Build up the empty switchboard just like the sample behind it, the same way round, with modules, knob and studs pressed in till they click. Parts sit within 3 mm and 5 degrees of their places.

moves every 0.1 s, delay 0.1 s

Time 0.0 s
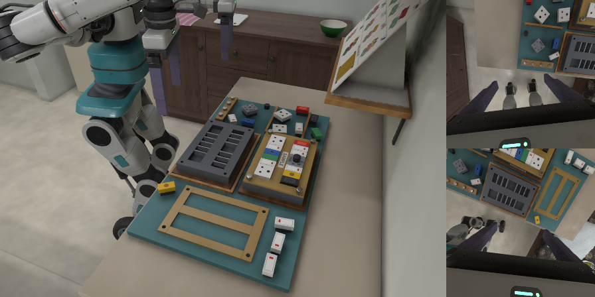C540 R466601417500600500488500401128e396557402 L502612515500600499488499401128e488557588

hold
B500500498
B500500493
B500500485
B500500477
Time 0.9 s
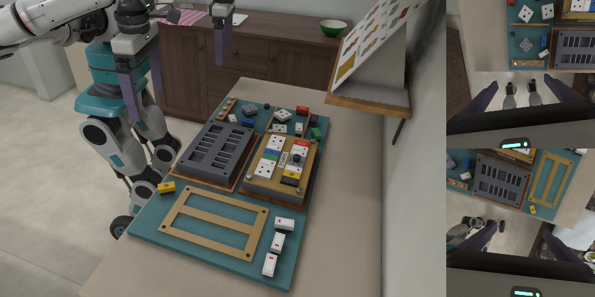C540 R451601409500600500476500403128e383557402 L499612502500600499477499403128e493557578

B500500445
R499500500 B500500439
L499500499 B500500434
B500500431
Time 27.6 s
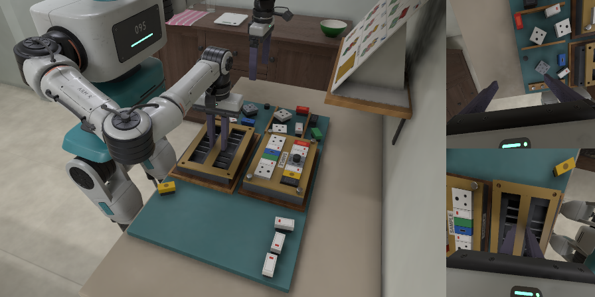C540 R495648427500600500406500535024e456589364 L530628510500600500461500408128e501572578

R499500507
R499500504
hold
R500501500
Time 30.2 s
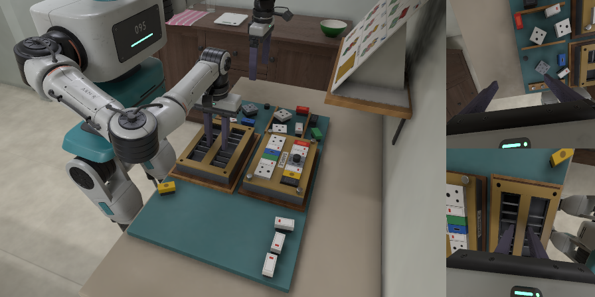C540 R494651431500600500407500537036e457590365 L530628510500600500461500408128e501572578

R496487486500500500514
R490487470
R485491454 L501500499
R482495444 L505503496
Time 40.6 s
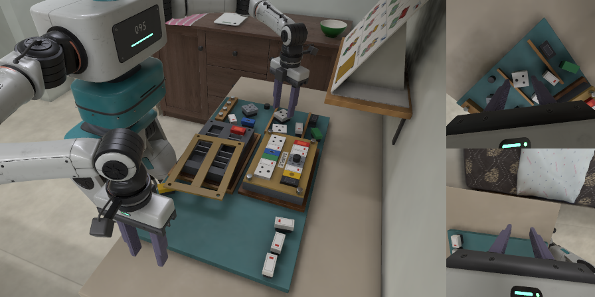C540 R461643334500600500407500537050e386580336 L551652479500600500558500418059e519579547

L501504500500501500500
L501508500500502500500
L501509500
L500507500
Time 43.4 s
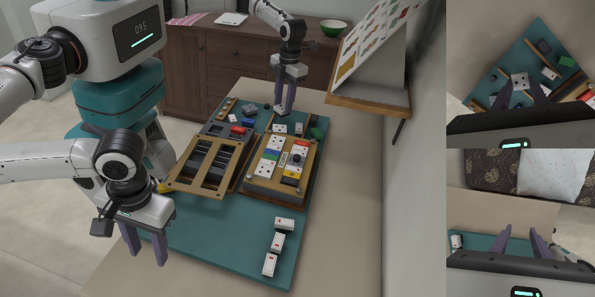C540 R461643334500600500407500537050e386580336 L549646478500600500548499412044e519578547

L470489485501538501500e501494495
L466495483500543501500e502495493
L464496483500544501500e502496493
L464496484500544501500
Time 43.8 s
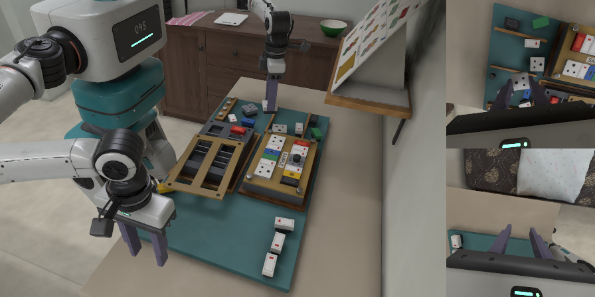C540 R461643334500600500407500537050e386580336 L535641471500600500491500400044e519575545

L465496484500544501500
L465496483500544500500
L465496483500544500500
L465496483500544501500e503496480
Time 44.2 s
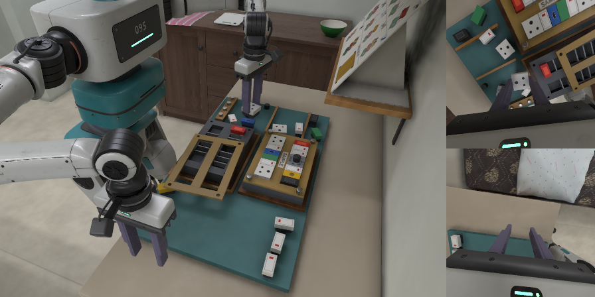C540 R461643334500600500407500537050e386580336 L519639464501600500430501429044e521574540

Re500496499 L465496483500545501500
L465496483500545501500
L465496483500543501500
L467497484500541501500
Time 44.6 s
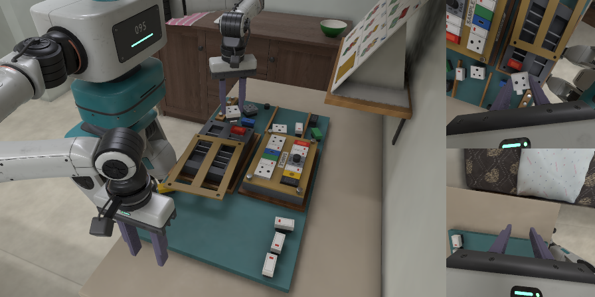C540 R461643334500600500407500537050e386579336 L503637457500600500401500490044e522572530

L472497486500536500500
L481501492500524500500
L490506496500512500500
L497513498
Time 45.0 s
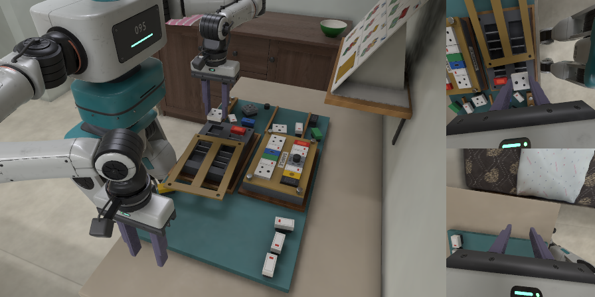C540 R461643334500600500407500537050e386579336 L493637452501600501406500535044e522573520

L500517500
L500513500499500501500
L500508500
hold
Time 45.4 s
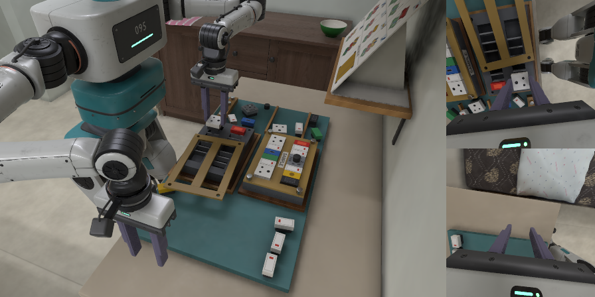C540 R461643334500600500407500537050e386579336 L492643451500600500407500537044e522576520

hold
hold
L501502501
L502505501
L501506501
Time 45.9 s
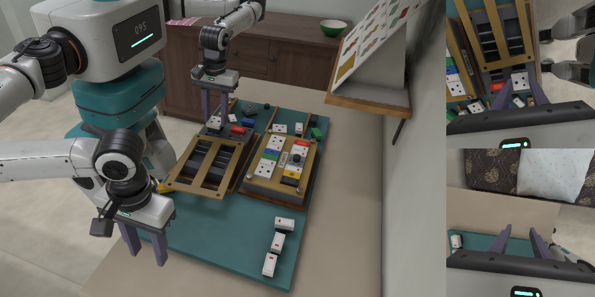C540 R461643334500600500407500537050e386579336 L492644452500600500407500537044e522577521

L500506500
L500504500
hold
hold
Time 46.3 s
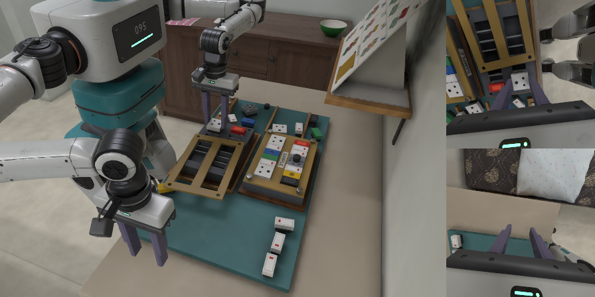C540 R461643334500600500407500537050e386579336 L492646452499600500407500537044e522578521

L501500500500500499500
hold
hold
L501504499
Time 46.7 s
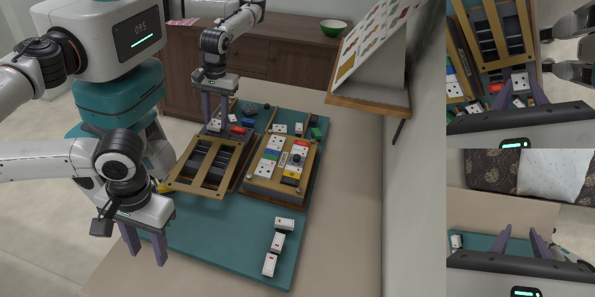C540 R461643334500600500407500537050e386579336 L492646452500600500407500537044e522578521

L501508499
L501510499
L501510499
L501512499
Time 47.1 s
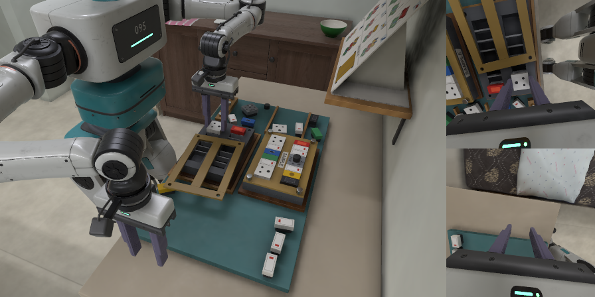C540 R461643334500600500407500537050e386579336 L492649452500600500407500537044e522580521

L501516499
hold
hold
hold
hold
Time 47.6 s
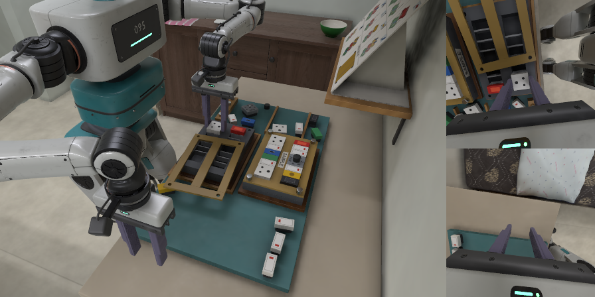C540 R461643335501600500407501537050e386579336 L492649452500600500407500537044e522580521

L501508499
L501502499500500500512
L501500499
hold
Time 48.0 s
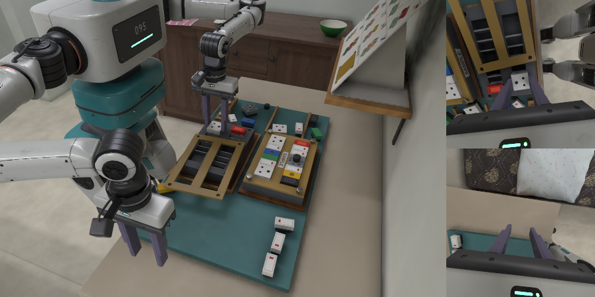C540 R461643334500600500407500537050e386579336 L492649452500600500407500537044e522580521

hold
hold
L500500500
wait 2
L500491499
L499483495
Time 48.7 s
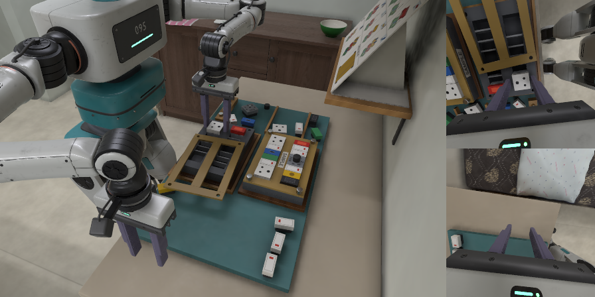C540 R461643334500600500407500537050e386579336 L493649451500600500407500537056e522580521

L497484479500499500500
L495491462501497500489e496492460
L493496447500497500500e491494448
L491498438500497500500
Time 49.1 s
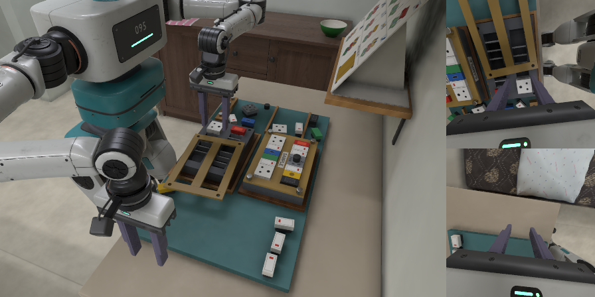C540 R461643334500600500407500537050e386579336 L492643442500600500406500535056e521576511

L491497438500496500500
L492497443499496500500
L495500461
L498504480
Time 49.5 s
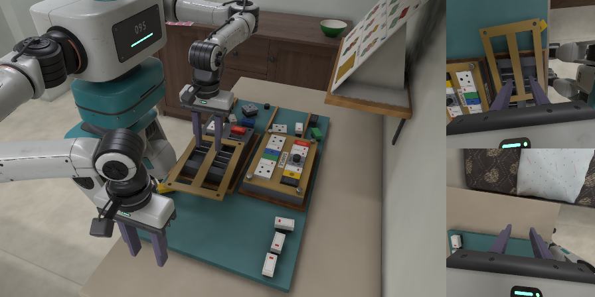C540 R461643334500600500407500537050e386578336 L488641416499600501405499530045e513576486

L500508492
L500511498
L501510500
L501506500
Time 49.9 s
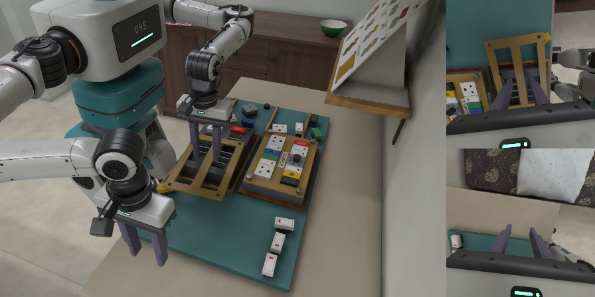C540 R461643334500600500407500537050e386578336 L487644411500600501405500530045e510577482

hold
L500501500
hold
L500500500500499500500
hold
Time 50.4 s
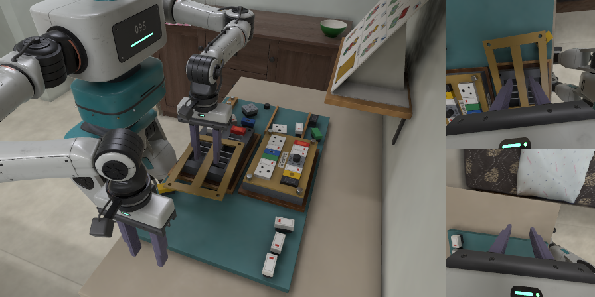C540 R461643334500600500407500537050e386578336 L487646411500600500405500530045e510578482

hold
L500505500
L500510500
L500510500
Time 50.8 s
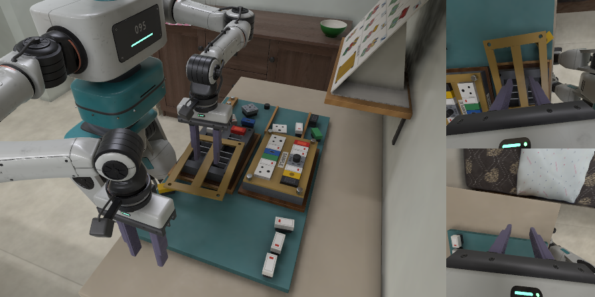C540 R461643334500600500407500537050e386578336 L487647411500600500404500529045e510579482

L500508500
L500505500
hold
hold
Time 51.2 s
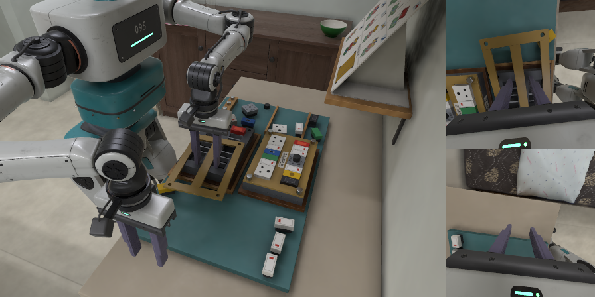C540 R461643334500600500407500537050e386578336 L487650411500600500404500529045e510581482

L500500500500500500460
L500500500500500500460
L500500500500500500460
L500500500500500500460
L500500500500500500475
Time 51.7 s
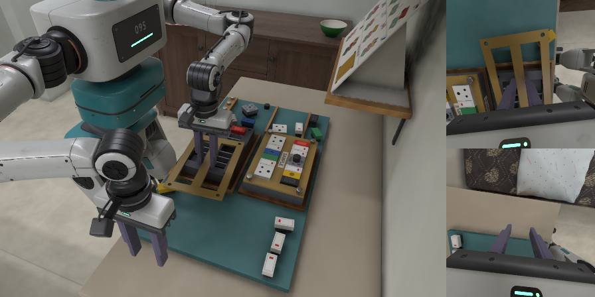C540 R461643334500600500407500537050e386578336 L487650411500600500404500529024e510581482

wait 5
L500497500
L500494500e500494499
L500490500e500492499
L500488501e501491501
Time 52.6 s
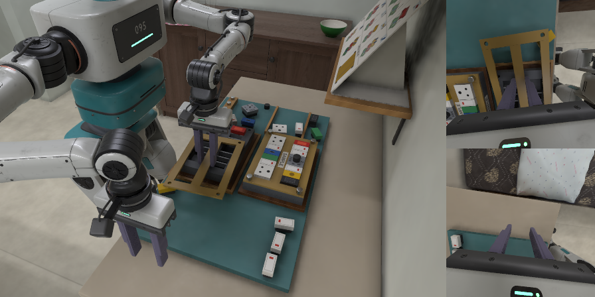C540 R461643334500600500407500537050e386578336 L487649411500600500404500529024e510580482

L501489503500502500500e502494503
L502492507500505500500e504496506
L505496515500506500500
L508498522500505500500
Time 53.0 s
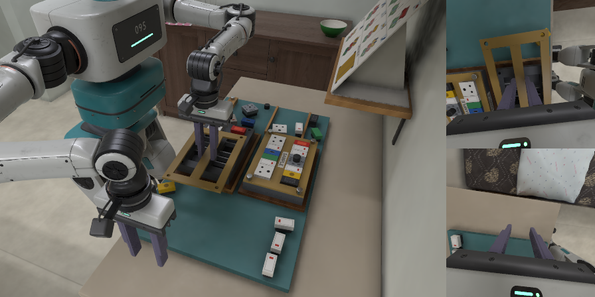C540 R461643334500600500407500537050e386579336 L488645413500600500406500534024e511577483

L509499527
L509500530
L509500529
L508500525
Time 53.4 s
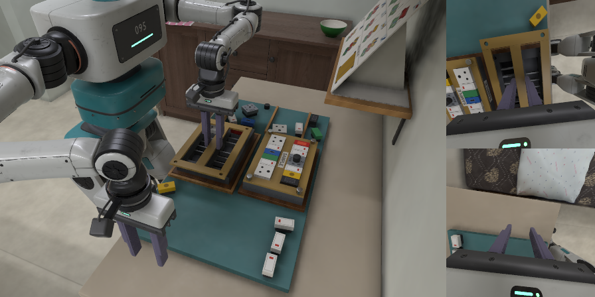C540 R461643334500600500407500537050e386579336 L492644425500600499407500537024e517577495

L506500518
L504501512
L502502506
L501503502
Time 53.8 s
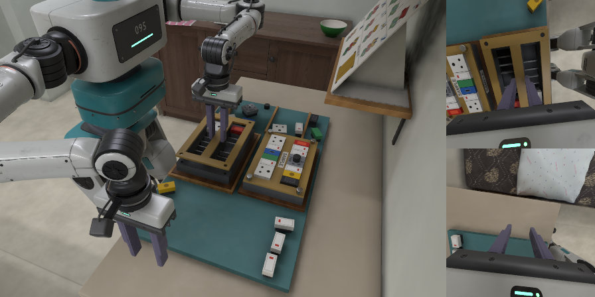C540 R461643334500600500407500537050e386579336 L494645432500600500407500536024e519577503

L500503500
L500502500
L500501500
L500501500
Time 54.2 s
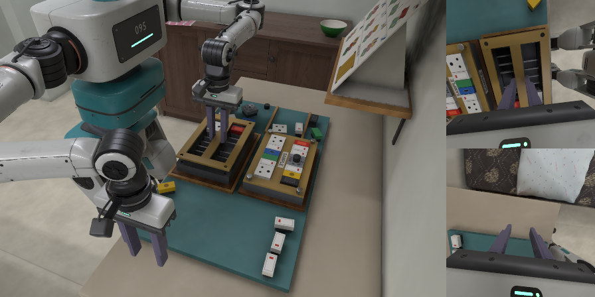C540 R461643334500600500407500537050e386579336 L495646433500600500407500537024e520578503

hold
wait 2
L500501500
L500502500
L500503500
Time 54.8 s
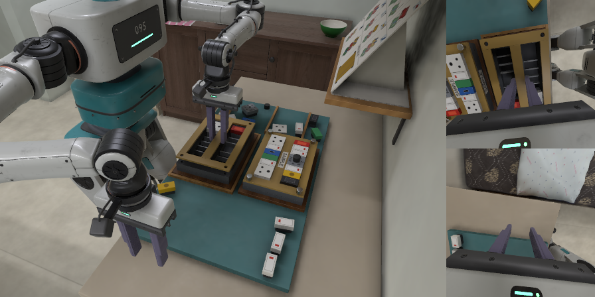C540 R461643334500600500407500537050e386579336 L495646433500600500407500536024e520578503

L500504500
L500503500
L500502499
hold
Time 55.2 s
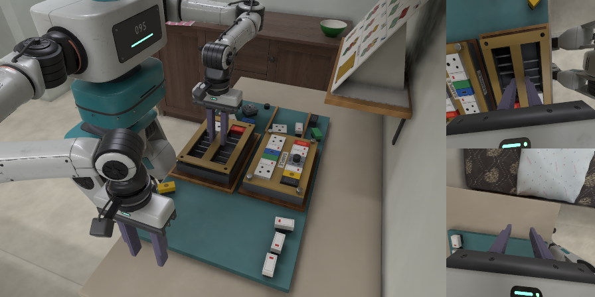C540 R461643334500600500407500537050e386579336 L495648433500600500407500537024e520579503

L500500500
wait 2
L500502499
L499504498
L499505499
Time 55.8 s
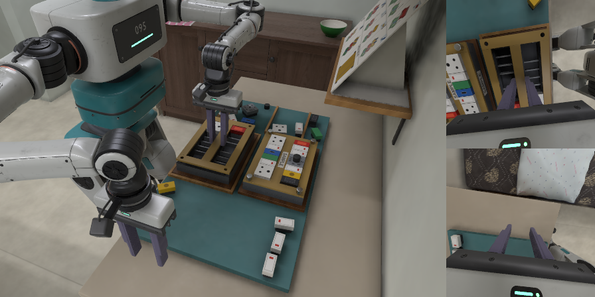C540 R461643334500600500407500537050e386579336 L495649432500600500407500536024e519580503

L499503500
L500502500
hold
L500501500
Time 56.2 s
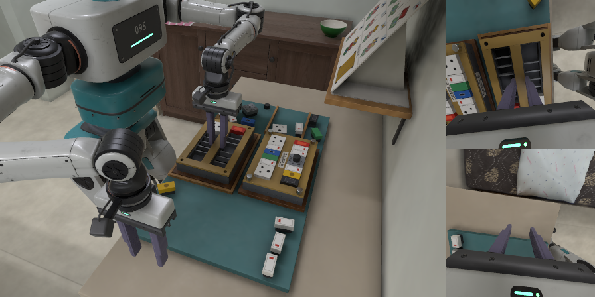C540 R461643334500600500407500537050e386579336 L494650432500600500407500536024e519581503

hold
hold
L500501500500500500512
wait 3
L500501500
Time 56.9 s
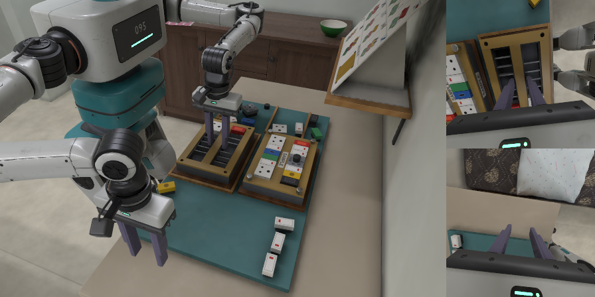C540 R461643334500600500407500537050e386579336 L494650432500600500407500537036e519581503

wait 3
R507501500 L500496500
R516502501500500500486 L500490500e500492499
R534503502500499500500 L500483500e501487501
R552504502 L501481501
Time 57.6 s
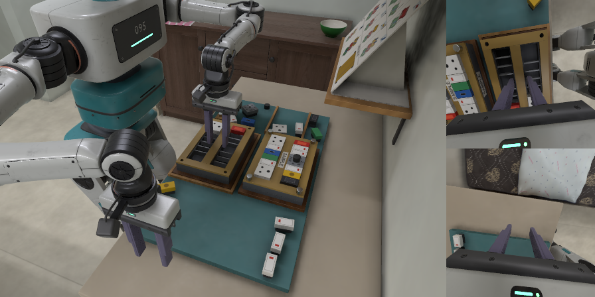C540 R465643334500600500407500537050e389579336 L494648432500600500407500536036e519579503

R563505502500499500500 L503487505
R566505503499498500500 L506494512500500500514
R567506503 L512495528
R566506503499498499500 L519492542
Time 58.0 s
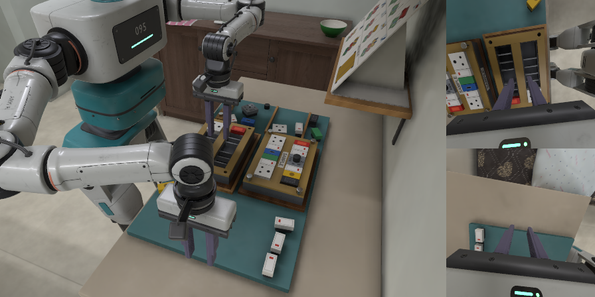C540 R490646335499600501406499535036e416583338 L496643435500600500407500536036e520576506

R559505503 L522491547
R552503501 L522491547
R538503500499499498500 L523490549e496492554
R523504500 L524489554
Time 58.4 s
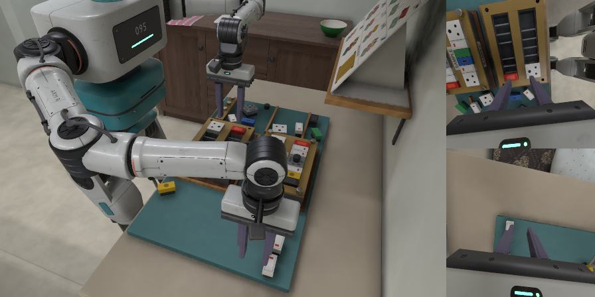C540 R517648337499600501406499534036e444583351 L505639454500600499407500536050e522575528

R511505499 L525489556
R504506499 L526489556
R500507499 L526489556
R500504499 L525489556e474495548
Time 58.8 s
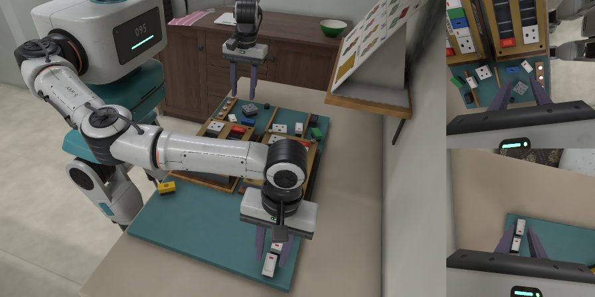C540 R523650337500600500405500533036e450583357 L516634479500600499407501537050e516573554

R500502499 L524490554
R500501500 L523491551501500500500
L518493539
L511495522
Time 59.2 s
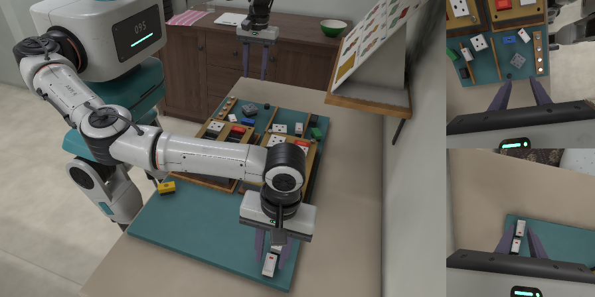C540 R523652337501600500405500533036e450583356 L527629503500600499407500537050e504573574

L505497510
hold
hold
hold
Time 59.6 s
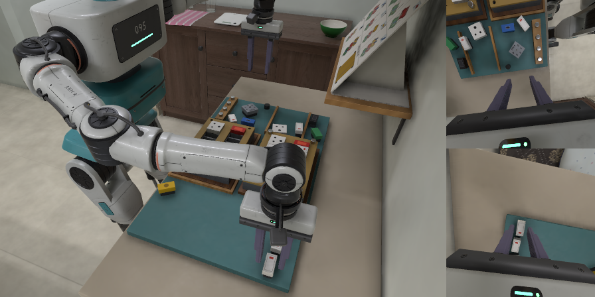C540 R523652336501600500406500533036e450583356 L530628509500600500407500537050e501573577

hold
R500504500
R500508500
R500509500
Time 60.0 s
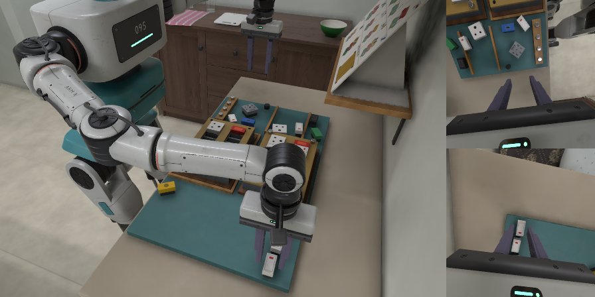C540 R523652336501600500406501533036e450584356 L530628509500600500407500537050e501573577

R500507500
hold
R500501500
R500500500500500500464
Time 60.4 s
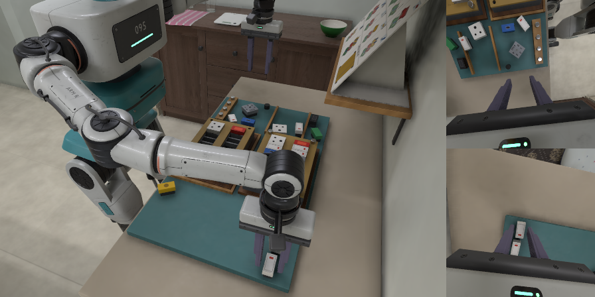C540 R523655337500600500405500533036e450585357 L530628509500600500407500537050e501573577

hold
hold
hold
hold
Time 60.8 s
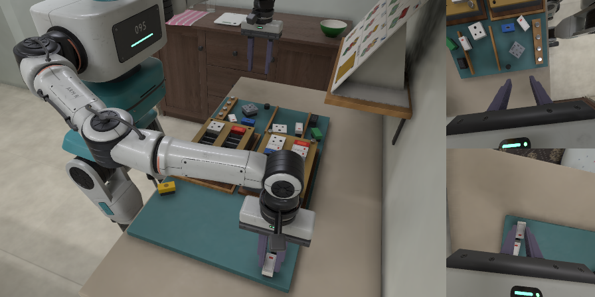C540 R523655337500600500405500533022e450585357 L530628509500600500407500537050e501573577

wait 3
R500493500
R500483501500501500500
R498470508500505500500
R495462518500510501500
